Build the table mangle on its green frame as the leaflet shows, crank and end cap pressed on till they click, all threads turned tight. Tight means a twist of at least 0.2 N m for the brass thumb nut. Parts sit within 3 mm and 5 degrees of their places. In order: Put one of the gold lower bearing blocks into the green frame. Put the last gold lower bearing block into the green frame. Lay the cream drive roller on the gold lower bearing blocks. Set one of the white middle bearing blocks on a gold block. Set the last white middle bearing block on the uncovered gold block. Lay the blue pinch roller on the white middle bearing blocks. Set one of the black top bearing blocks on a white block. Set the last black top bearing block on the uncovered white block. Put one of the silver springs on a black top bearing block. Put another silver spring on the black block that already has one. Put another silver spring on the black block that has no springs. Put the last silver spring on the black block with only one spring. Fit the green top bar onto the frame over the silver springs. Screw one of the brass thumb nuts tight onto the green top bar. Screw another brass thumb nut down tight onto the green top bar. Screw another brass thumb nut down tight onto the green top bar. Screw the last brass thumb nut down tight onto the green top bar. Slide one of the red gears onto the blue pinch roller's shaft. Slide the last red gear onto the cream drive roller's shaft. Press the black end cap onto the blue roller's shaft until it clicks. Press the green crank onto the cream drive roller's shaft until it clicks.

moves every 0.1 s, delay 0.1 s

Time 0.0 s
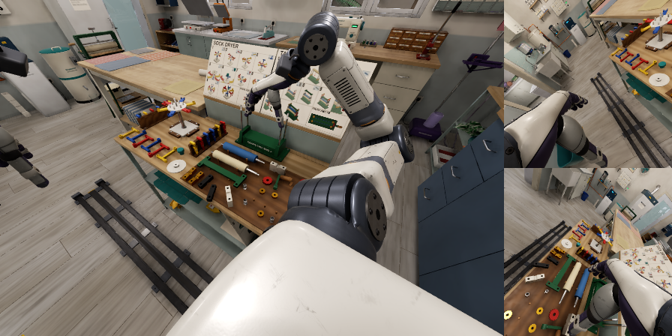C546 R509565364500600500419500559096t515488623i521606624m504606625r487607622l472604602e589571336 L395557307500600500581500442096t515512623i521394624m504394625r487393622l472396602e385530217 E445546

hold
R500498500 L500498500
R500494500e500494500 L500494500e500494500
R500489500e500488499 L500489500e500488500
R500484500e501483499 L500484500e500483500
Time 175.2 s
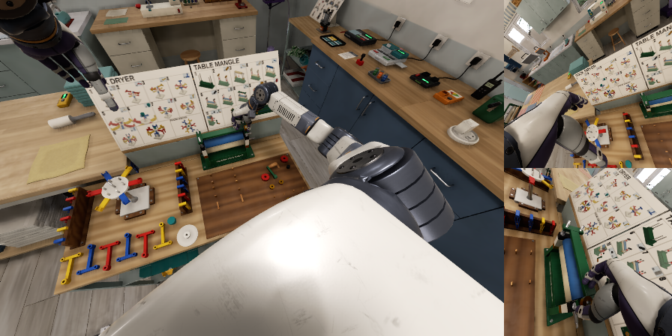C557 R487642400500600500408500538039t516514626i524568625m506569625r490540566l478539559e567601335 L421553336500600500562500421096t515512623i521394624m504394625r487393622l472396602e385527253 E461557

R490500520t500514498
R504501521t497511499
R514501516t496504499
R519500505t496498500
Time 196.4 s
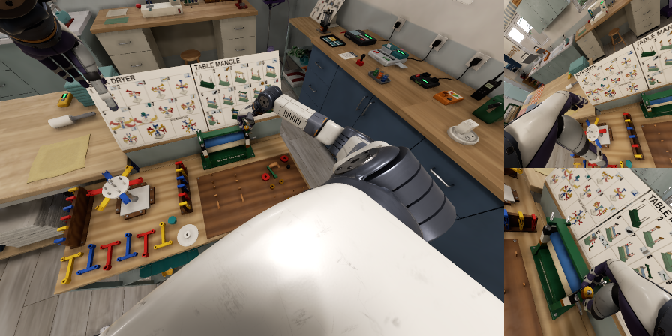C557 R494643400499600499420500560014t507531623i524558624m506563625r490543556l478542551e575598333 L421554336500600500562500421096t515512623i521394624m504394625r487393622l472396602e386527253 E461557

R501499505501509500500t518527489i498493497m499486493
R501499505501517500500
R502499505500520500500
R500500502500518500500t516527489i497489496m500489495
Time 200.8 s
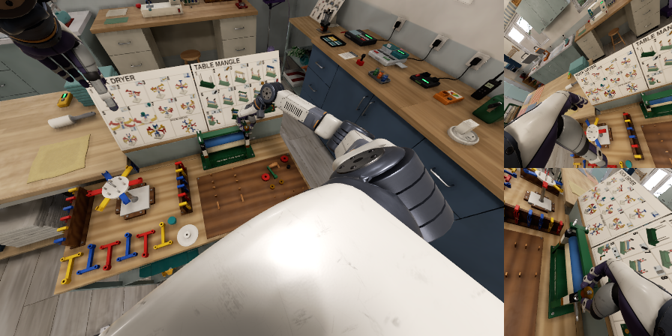C557 R494643400500600499407500536015t510531623i524558624m506564625r490541558l479540552e574595336 L421554336500600500562500421096t515512623i521394624m504394625r487393622l472396602e385527253 E461557

R500499503501516500500
R500499503501516500500
R500499504501517500500t512526490i497492497r500501499l500501499
R500499504500514500500
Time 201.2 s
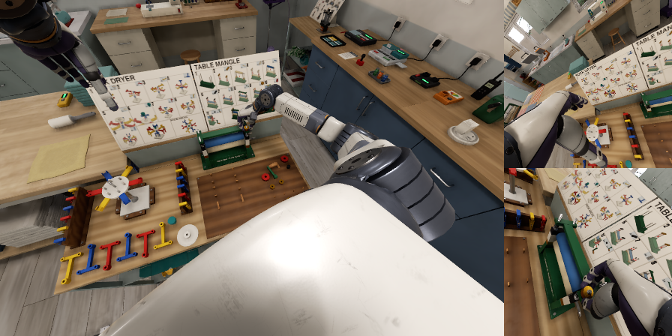C557 R494643400500600500415500553014t508532623i524558624m505563625r490541557l478541552e575596334 L421554336500600500562500421096t515512623i521394624m504394625r487393622l472396602e385527253 E461557

Rt515526490l500501499
hold
hold
Rt517527489r499501499
Rt509514496i499496498m500493497r500501500
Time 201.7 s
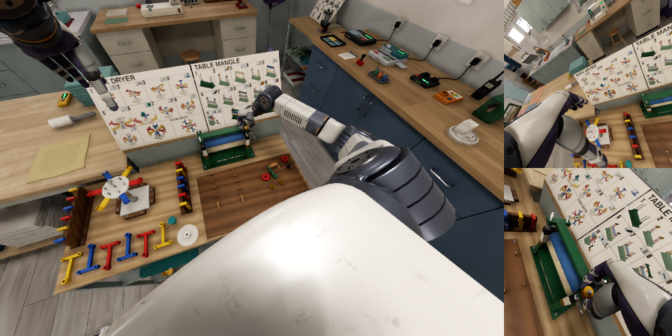C557 R494643400500600499420500560014t508532623i524558624m505563625r490542556l478542551e576597334 L421554336500600500562500421096t515512623i521394624m504394625r487393622l472396602e386527253 E461557

Rt499500500i500499500m500499500r500499500
Rt500498500i500502500m500502500r500499500
Rt500496500i500505500m500504500
Rt503495500i500507500m500506500r500499502l500499501
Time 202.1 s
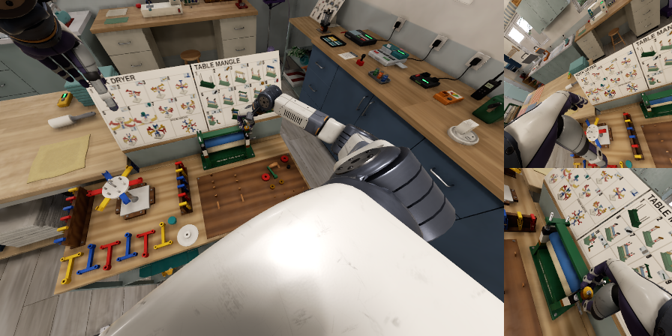C557 R494643400500600500420500560020t507528623i524560624m505565625r490542556l478542551e576596333 L421554336500600500562500421096t515512623i521394624m504394625r487393622l472396602e386527253 E461557

Rt506496500i500508500m501503500r500499504l501497503
Rt506498501i499506501l501498505
Rt505500501r500499506
R501493500l500500502
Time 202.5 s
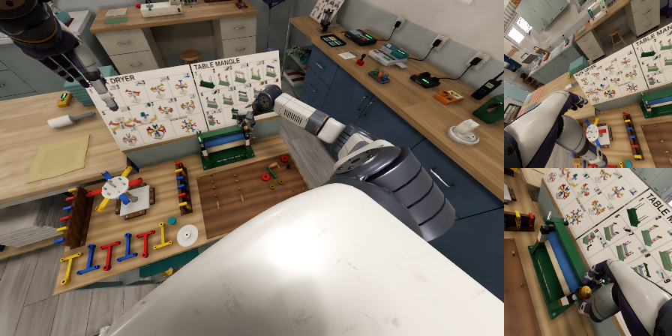C557 R494643401500600500421500561029t513524624i524568625m506569625r490541560l479539554e576596333 L421554335500600500562500421096t515512623i521394624m504394625r487393622l472396602e385527252 E461557

R501480501500501500500r500500504l500501503
R509471506500505500500r500500502
R524469515500511500500r500500502l500500503
R534479514500515500500
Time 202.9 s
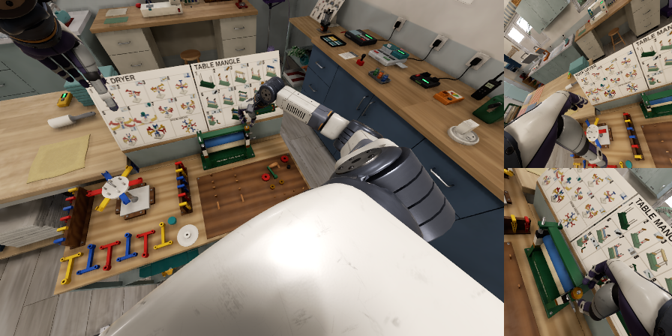C557 R499633403500600500426500567028t514525624i523568625m506568625r490540565l478540558e579592334 L421554335500600500562500421096t515512623i521394624m504394625r487393622l472396602e386527252 E461557

R535495502500518500500t501500500r500500501
R531513486500519500500
R526527473500519500500
R521534466500518500500
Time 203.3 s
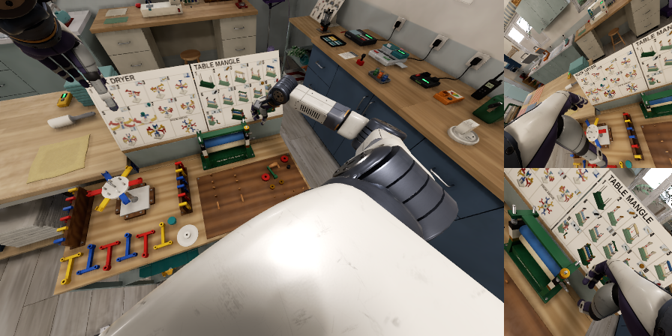C557 R511634401500600500443500582028t515525624i523568625m506568625r490540566l478539559e588589330 L421554335500600500561500421096t515512623i521394624m504394625r487393622l472396602e385527252 E461557

R521537463500518500500
R521537463500518500500
R521537463500518500500
R521537463500518500500
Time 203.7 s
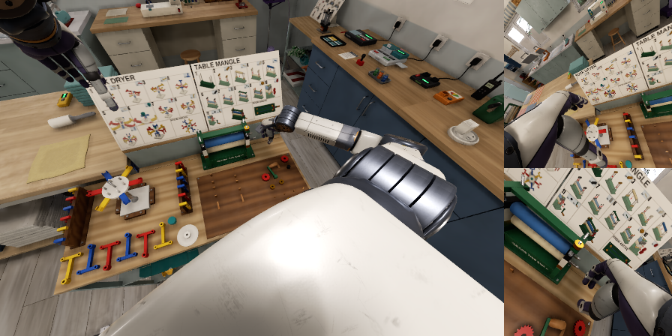C557 R521652383499600500470500595028t515525624i523568625m506568625r490540566l478539559e599593315 L421554335500600500562500421096t515512623i521394624m504394625r487393622l472396602e386527252 E461557

R522536463499518499500
R521536464499518499500
R521537463500518500500
R521537463500518500500
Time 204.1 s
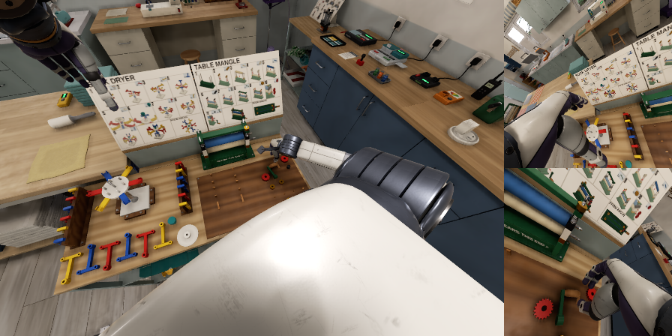C557 R528665370500600500493500600028t515525624i523568625m506568625r490540566l478539559e600600304 L421554335500600500562500421096t515512623i521394624m504394625r487393622l472396602e386527252 E461557

R521536464500518499500
R518532468500516499500
R514525475500512500500
R509516484500508500500
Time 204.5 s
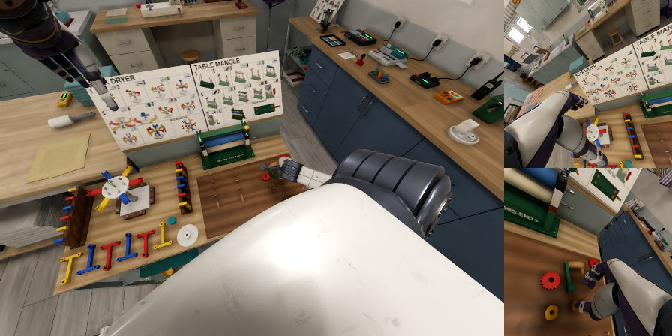C557 R536679355500600500517500599028t515525624i523568625m506568625r490540566l478539559e599609285 L421554336500600500562500421096t515512623i521394624m504394625r487393622l472396602e386527253 E461557

hold
R501502499
hold
hold
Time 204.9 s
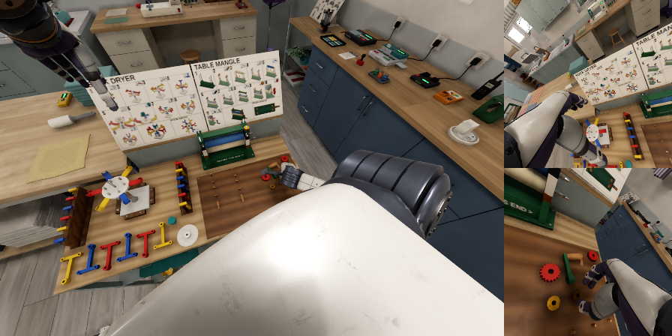C557 R538682353499600500522500598028t515525624i523568625m506568625r490540566l478539559e598611280 L421554335500600500562500421096t515512623i521394624m504394625r487393622l472396602e386527252 E461557

R500511500t500496500i500504500m500504500e498502502
R501521500
R500524500
R500521500
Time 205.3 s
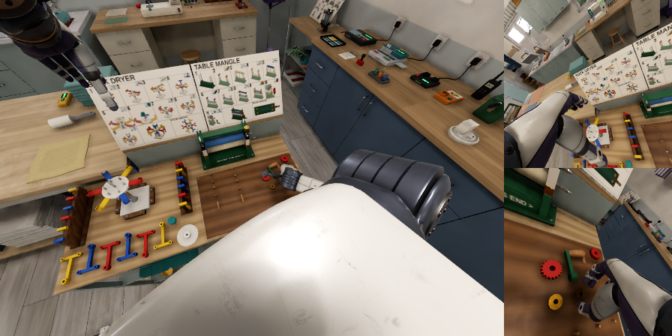C557 R539687353500600500522500598035t515522624i523572625m506572625r490540566l478539559e597612280 L421554335500600500562500421096t515512623i521394624m504394625r487393622l472396602e386527253 E461557

R500512500
R500504500
hold
hold
R500500500500500499500t500506500i500497500m500496500
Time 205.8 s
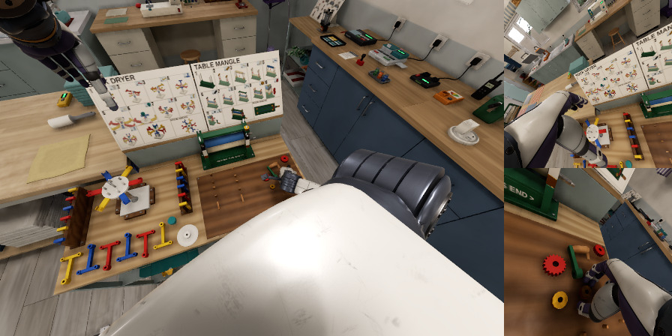C557 R538692353500600500522500598036t515521624i523572625m506572625r490540566l478539559e595614279 L421553336500600500562500421096t515512623i521394624m504394625r487393622l472396602e386527253 E461557

hold
Rt500506500i500497500m500496500
Rt500505500i500497501m500496501
Rt500505500i500497501m500496501
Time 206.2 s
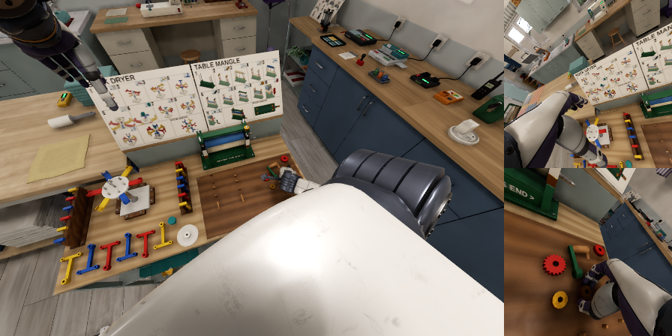C557 R539692353501600500522500598027t515527625i523569625m506568625r490540566l478539559e594614279 L421554335500600500562500421096t515512623i521394624m504394625r487393622l472396602e386527252 E461557

Rt500505500i500496500m500495500
Rt500505500i500494500m500494500
Rt500500499i500494500m500499500
Rt500502499i500499499m500498499
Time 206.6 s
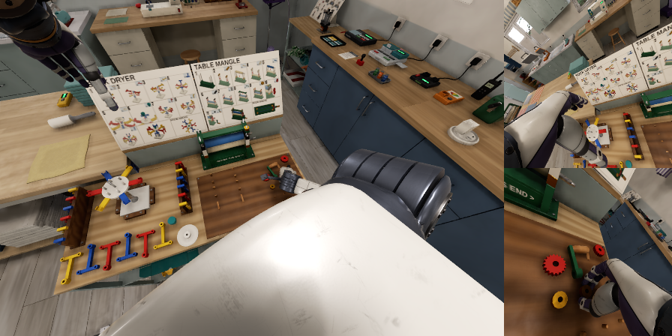C557 R538692353500600500522500598020t515530625i524565626m506564626r490540566l478539559e594614279 L421554336500600500562500421096t515512623i521394624m504394625r487393622l472396602e386527253 E461557

Rt501510497i500497498m500496497r500500499l501500500
Rt502519495i499495498m500492497r500500497l501500498
Rt502520494i499493498m500492497
R500498500i499492498r500500497l501500497
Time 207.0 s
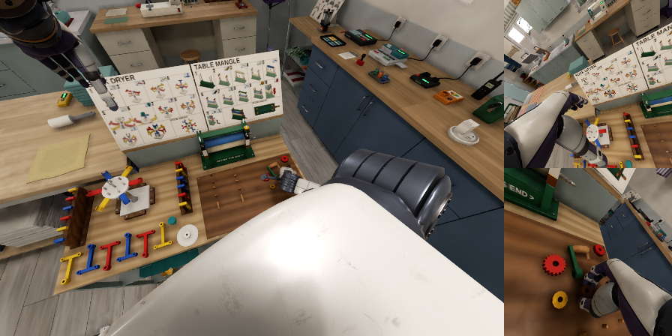C557 R538692353500600500522500598017t516532624i524565625m506563625r490540564l479540557e594614279 L421554335500600500562500421096t515512623i521394624m504394625r487393622l472396602e386527252 E461557

R499487501500499500500i499490497m500491496r500500497
R498474503500498500500t501516495l500500498
R494468508500493500500i498490497r500500497l500500498e514485516
R490467513500487500500e516480525
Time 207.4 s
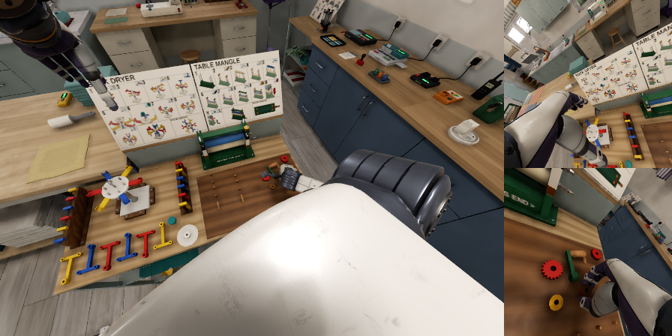C557 R538685354500600500519500598017t516532624i524565625m507563625r490540561l479540555e596613280 L421554335500600500562500421096t515512623i521394624m504394625r487393622l472396602e386527252 E461557

R487471517500483500500r500501497l500501498e514479530
R484475519500482500500e510479532
R483477520500481500500l500501498e508478533
R484477521500480500500r499501498l500501498
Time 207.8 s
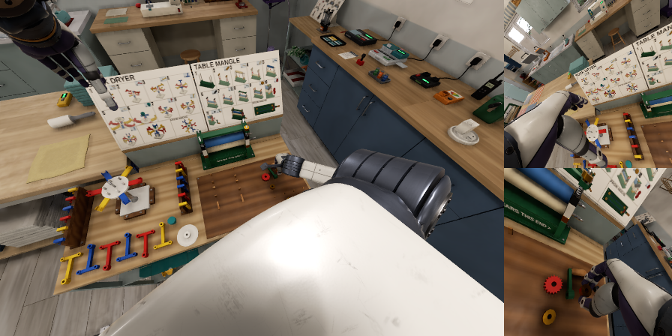C557 R532673361501600501495499600017t516532624i524565625m507563625r490540558l479541553e602604292 L421553335500600500562500421096t515512623i521394624m504394625r487393622l472396602e386527252 E461557

R484478520499480500500t501519493i499490497m499491496
R484477520500480501500
R484478520500481501500r500502499
R484478520500481500500
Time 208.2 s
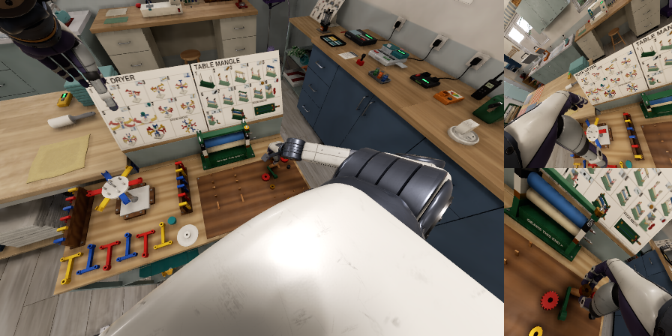C557 R525664369500600501466500594016t516532624i524565625m506563625r490541556l478541551e604594306 L421553335500600500562500421096t515512623i521394624m504394625r487393622l472396602e386527252 E461557

R484478520499481500500
R484478520499480500500
R484477520500480500500
R484477520500481501500
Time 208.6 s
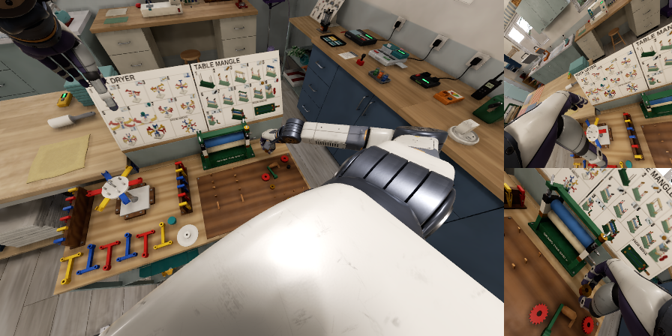C557 R518654378501600500440501580016t516532624i524564625m506563625r490543556l478541551e603583319 L421554335500600500562500421096t515512623i521394624m504394625r487393622l472396602e386527252 E461557

R484478520500481501500
R484478521500481500500
R484478520500481500500
R484478519500480500500
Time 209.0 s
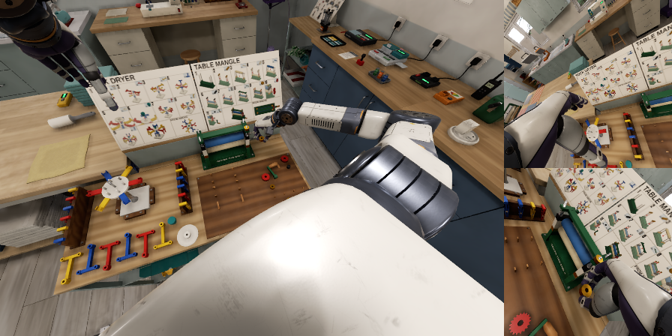C557 R512645387501600500421500561016t516532624i524564625m506563625r490543556l478541551e598578327 L421553335500600500562500421096t515512623i521394624m504394625r487393622l472396602e386527252 E461557

R483479520500480500500
R483482521500480500500
R482486521500480500500
R481489522500480500500
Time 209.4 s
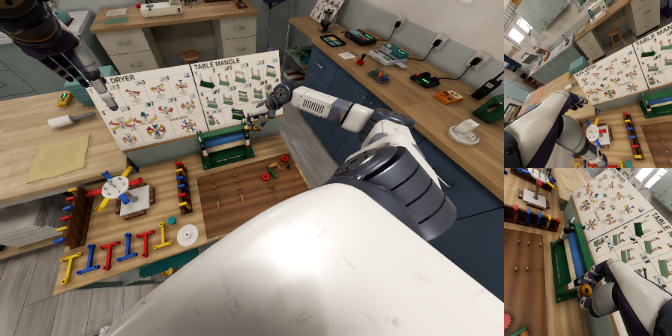C557 R504636397500600500405500532016t516532624i524564625m506563625r490543556l478541551e586584335 L421553335500600500562500421096t515512623i521394624m504394625r487393622l472396602e386527253 E461557

R481492524500480500500
R481496525500480500500
R480500525500480500500i498489497m500491497
R480502524501482500500
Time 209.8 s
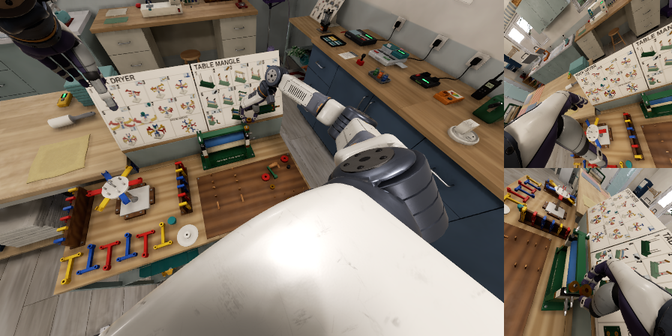C557 R496634407500600500400500504016t516532624i524564625m506563625r490543556l478541551e567588343 L421553335500600500562500421096t515512623i521394624m504394625r487393622l472396602e386527252 E461557

R483503520501485500500
R488503514500489499500
R494502507500494499500
hold
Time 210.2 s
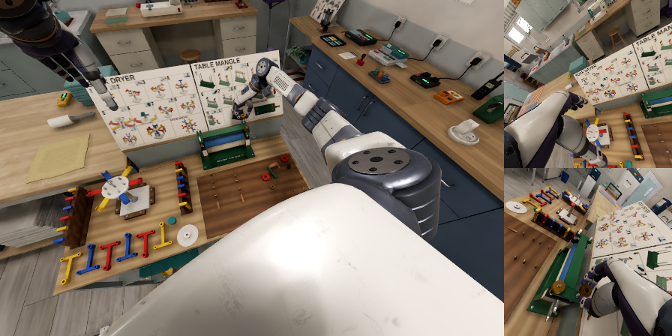C557 R490635413500600500401500487016t516532624i524564625m506563625r490543556l478541551e553585348 L421554335500600500562500421096t515512623i521394624m504394625r487393622l472396602e386527252 E461557

R501500500501500500500
hold
hold
R501503501
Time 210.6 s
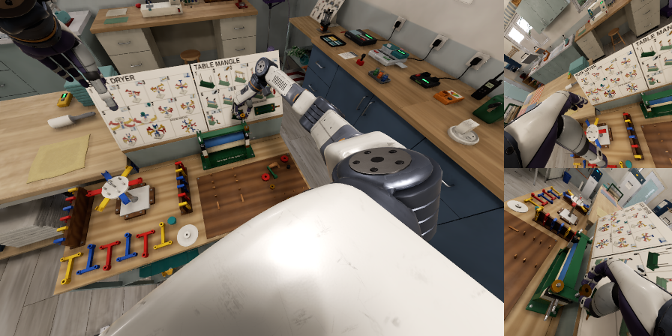C557 R490635413500600501401500487016t516532624i524564625m506563625r490543556l478541551e551585349 L421553335500600500562500421096t515512623i521394624m504394625r487393622l472396602e385527253 E461557

R501507502
R501509501
R500507500
R500504500
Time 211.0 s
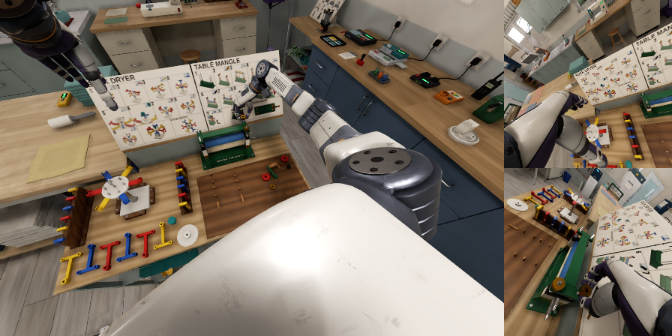C557 R491638414500600500401500487016t516532624i524564625m506563625r490543556l478541551e551586348 L421554335500600500562500421096t515512623i521394624m504394625r487393622l472396602e386527252 E461557

hold
hold
hold
R500504500
R501509500
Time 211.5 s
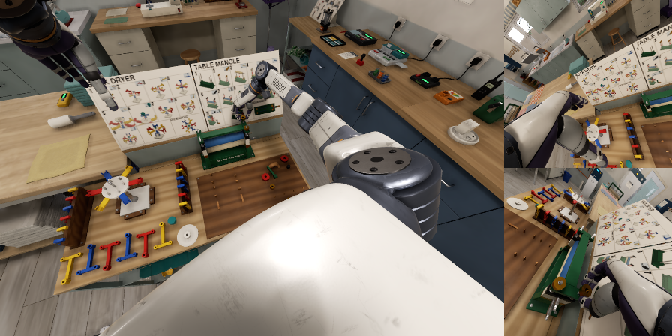C557 R491639414500600501401500487016t516532624i524564625m506563625r490543556l478541551e550586348 L421554335500600500562500421096t515512623i521394624m504394625r487393622l472396602e386527252 E461557

R500510500499500500500
R500507500499502500500
R500503500500513500500
R501502499501525500500
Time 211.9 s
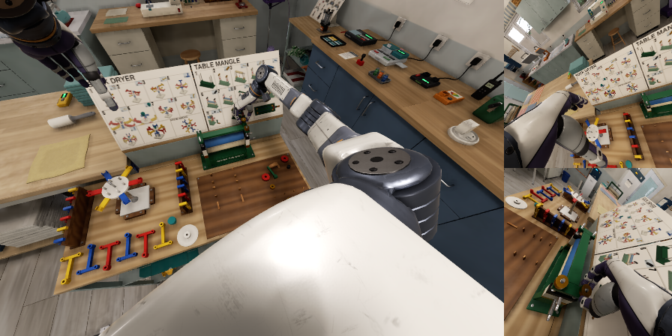C557 R491642414500600500400500494016t515532624i524564625m506562625r490543556l478541551e552588347 L421554336500600500562500421096t515512623i521394624m504394625r487393622l472396602e386527252 E461557

R501502499501531500500
R501502499500532500500
R500502500500532500500
R500502500500530500500e521500493
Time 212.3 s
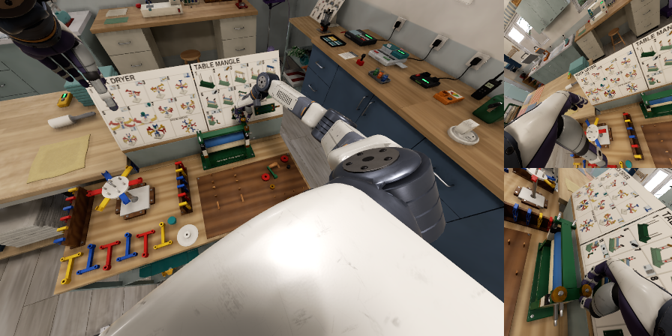C557 R491642414500600500407500538016t515532624i524564625m506563625r490543556l478541551e563591343 L421553336500600500561500421096t515512623i521394624m504394625r487393622l472396602e385527253 E461557

R500501499500520501500
hold
hold
Rt503519494i498489496
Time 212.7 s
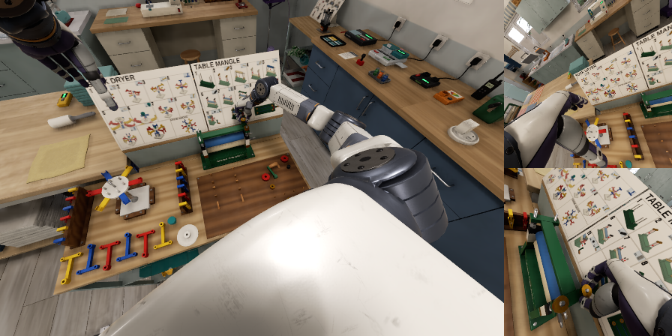C557 R491642413499600500416499554016t514532624i524564625m506563625r490543556l478541551e567591341 L421553335500600500562500421096t515512623i521394624m504394625r487393622l472396602e386527252 E461557

Rt503514496i498492497m500493497
Rt501505499i499497499m500498499
Rt500499500i500501500m500501500
Rt500497500i501503500m500503500
Rt500495500i500505500m500505500
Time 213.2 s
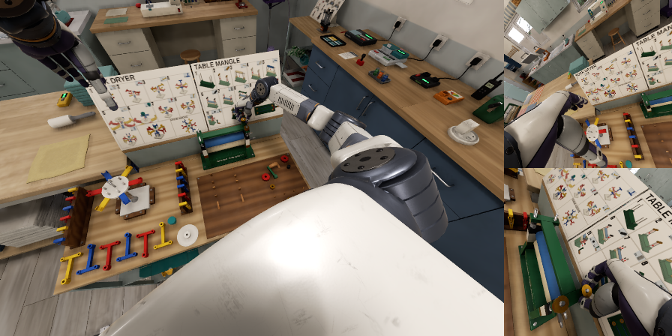C557 R491642413499600500415499553019t515530624i524564625m507563625r490543556l478541551e567591341 L421553336500600500562500421096t515512623i521394624m504394625r487393622l472396602e386527253 E461557

Ri500504500
Ri500502500
Rr500500503l500499501
R499500501m500501500r500499504l501498505
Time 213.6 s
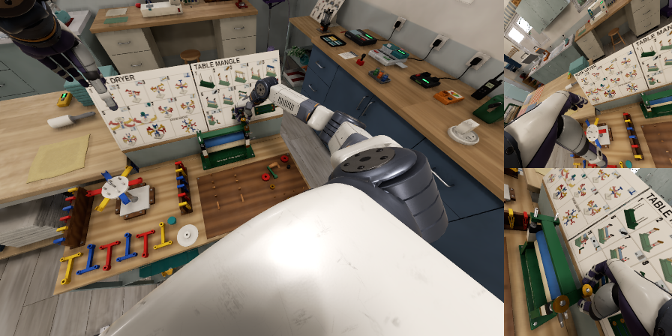C557 R491642413499600500415500553028t514526624i524569625m507568625r490543556l478541551e567591341 L421553335500600500562500421096t515512623i521394624m504394625r487393622l472396602e386527252 E461557

R495500503r500498507l500499504
R491499505500500499500r500499504l500499503
R486499500r500501503l500500502
R482499496t501502500r500500502
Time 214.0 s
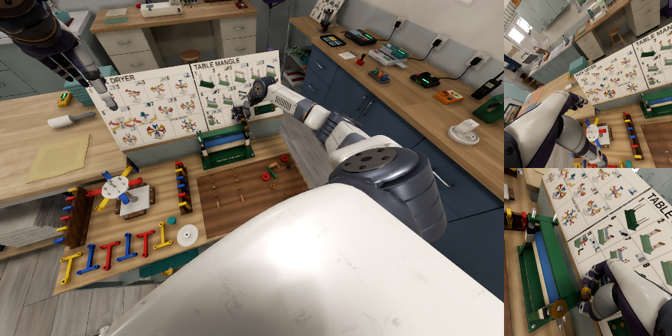C557 R488642414500600500415500553033t514521625i524569625m507569625r490541562l478540555e564591342 L421553336500600500562500421096t515512623i521394624m504394625r487393622l472396602e385527253 E461557

R479500499l501500502
R479500507t503509499
R486500516t501513498r500499501l500500502
R496500521t498513498r500499501
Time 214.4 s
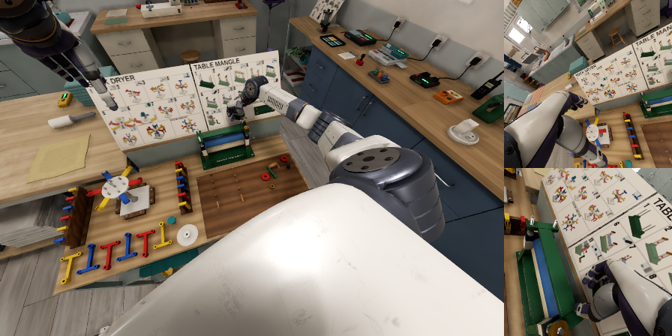C557 R481642415500600500415500553035t519519625i524569625m507569625r490541564l479540558e558592344 L421553336500600500562500421096t515512623i521394624m504394625r487393622l472396602e385527253 E461557

R509500520t496509498r500499501
R517500513t497501500r500500501
R520499502t499497501
R518499492t499495501l501499501
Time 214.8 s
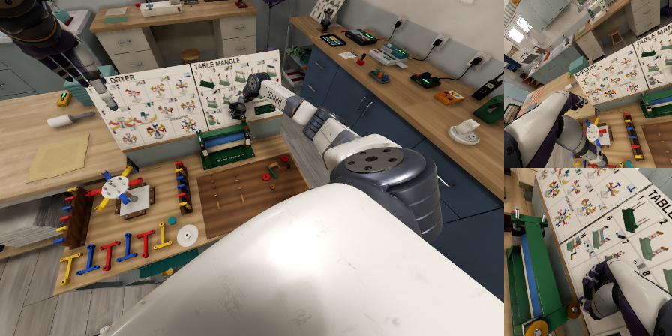C557 R486642421500600500415500553025t515529624i524569625m507569625r490540565l478540559e556591344 L421553335500600500561500421096t515512623i521394624m504394625r487393622l472396602e385527252 E461557

R510500484
R501501481t501496500
R491501483
R483500487t506499501
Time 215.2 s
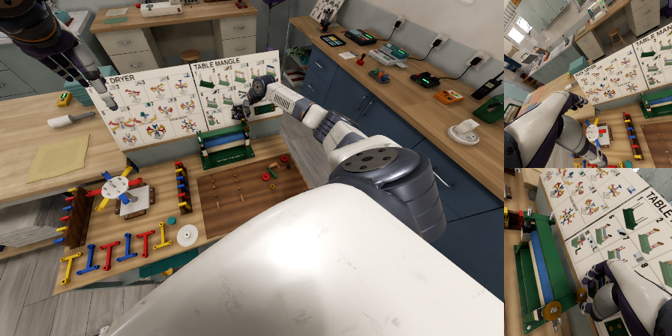C557 R488642415501600500416500554033t509521624i524569625m507569625r490540566l479539560e563592342 L421553335500600500562500421096t515512623i521394624m504394625r487393622l472396602e385527252 E461557

R478500495t508503500
R478500505t509508500
R484500515t506513499
R494500521t500514498
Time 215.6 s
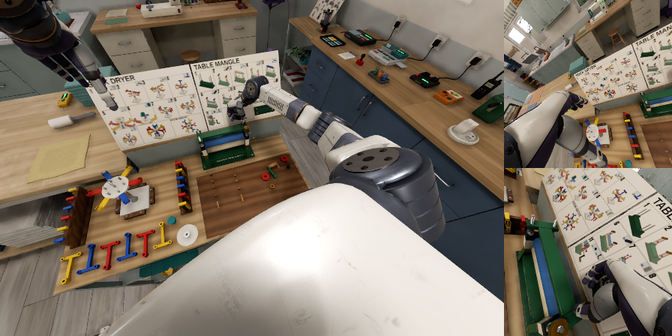C557 R481642416500600500415500553034t521520625i524569625m507569625r490540566l479539560e556592345 L421553336500600500562500421096t515512623i521394624m504394625r487393622l472396602e386527253 E461557

R507500520t497510498
R517500514t496504499
R520500502t496498501
R518500492t496495501
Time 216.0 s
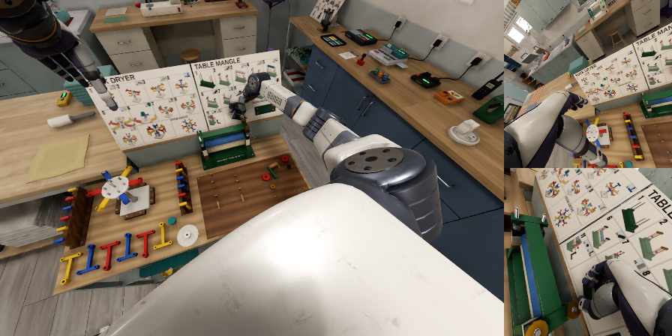C557 R486642421500600500415500553023t517531623i524569625m507569625r490540566l479539560e556591344 L421553335500600500562500421096t515512623i521394624m504394625r487393622l472396602e386527252 E461557

R510500484t497494501
R501500481t499493501
R491500482t502494501
R483500487t506497501
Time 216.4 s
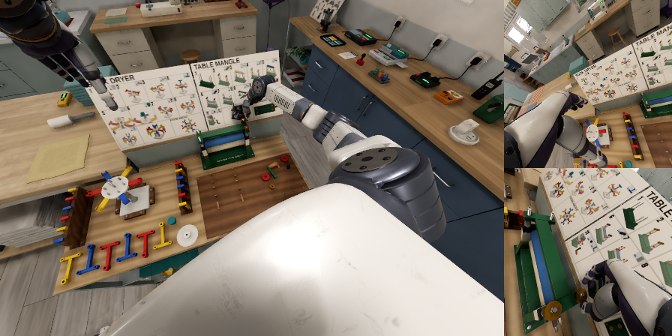C557 R488642415501600500416500553031t509523624i524569625m507569625r490540566l479539560e562592342 L421553335500600500562500421096t515512623i521394624m504394625r487393622l472396602e385527252 E461557

R478500495t508501501
R478500505t509507500
R484500515t506512499
R494500522t501514498
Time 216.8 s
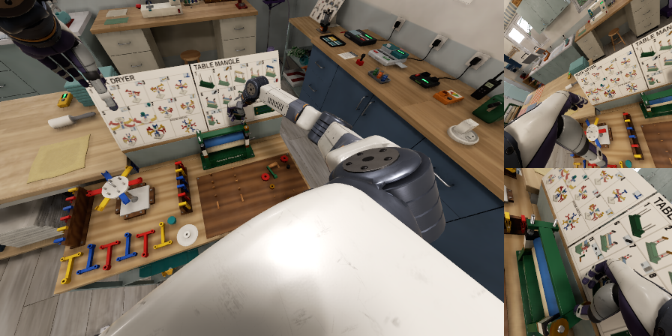C557 R481643415500600500415501553039t519515626i524569625m507569625r490540566l479539560e558593344 L421553336500600500562500421096t515512623i521394624m504394625r487393622l472396602e385527253 E461557

R507500521t496512498
R517500514t494506499
R520500502t495502500
R518500492t496498501e521498496
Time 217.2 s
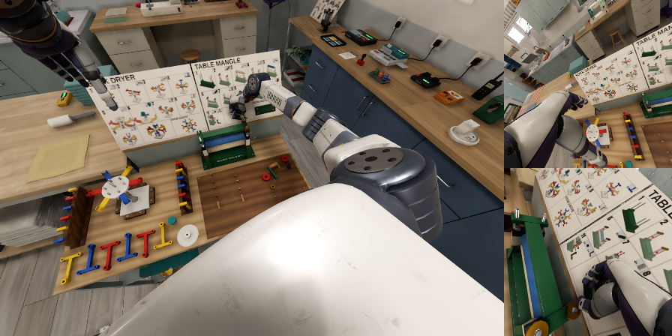C557 R485643421500600500416501554023t517531623i524569625m507569625r490540566l479539560e555591344 L421554335500600500562500421096t515512623i521394624m504394625r487393622l472396602e386527252 E461557

R510500484t498494501
R501501480t500492502
R491501482t503493501
R483500487t507495501
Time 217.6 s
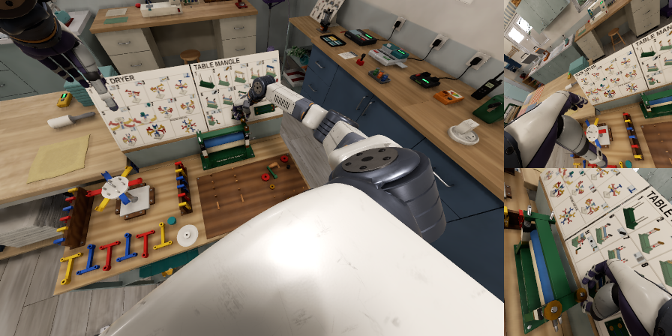C557 R489643415501600500416500554029t508525624i524569625m507569625r490540566l479539560e562591342 L421554335500600500562500421096t515512623i521394624m504394625r487393622l472396602e385527252 E461557

R478500496t509500500
R477500505t509505500
R483499515t507511499
R493500521t501515499
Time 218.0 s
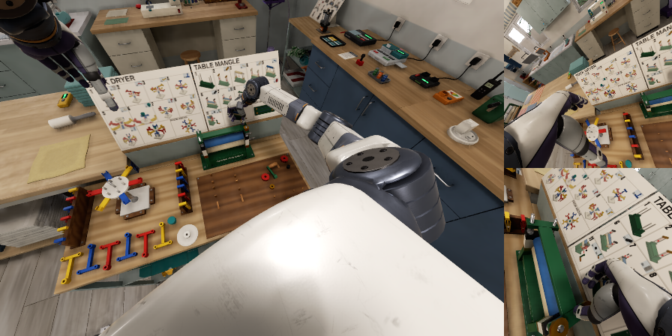C557 R481643415500600500415501553040t519514625i524569625m507569625r490540566l479539560e558592344 L421553336500600500562500421096t515512623i521394624m504394625r487393622l472396602e385527253 E461557

R506500520t497514498
R517500515t494508499
R521500503t495503499
R519500493t495498500
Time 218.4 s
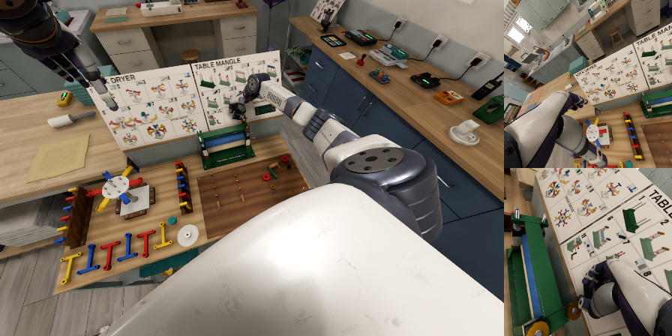C557 R485643421501600500416501554023t519531623i524569625m507569625r490540566l479539560e555591345 L421554335500600500562500421096t515512623i521394624m504394625r487393622l472396602e386527252 E461557

R511500484t497494501
R501500480t499491502
R490500482t502491502
R482500486t506494502
